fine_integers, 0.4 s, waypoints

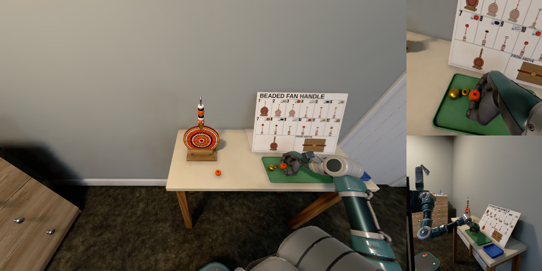R 312 -528 15, 24 34 -91, 82 -57 0, 12, tips 17 28 107, 18 64 108, 7 45 63, -10 43 55, -22 42 50. Base. Head -25 42. Camera 126 -40 555, 67 -31 -67, -42 -91 0
31238,-52789,1474,-25602,-13379,-5606,1166,1733,2775,10679,1751,6417,10808,654,4465,6320,-1000,4322,5545,-2199,4213,5048,0,0,0,-4368,7324

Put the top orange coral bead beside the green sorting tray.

31308,-52792,459,-25601,-13382,-5609,0,1725,3194,10465,1872,5722,10544,655,4416,6356,-1032,4264,5567,-2141,4166,5077,-3,3,-1,-4349,7330
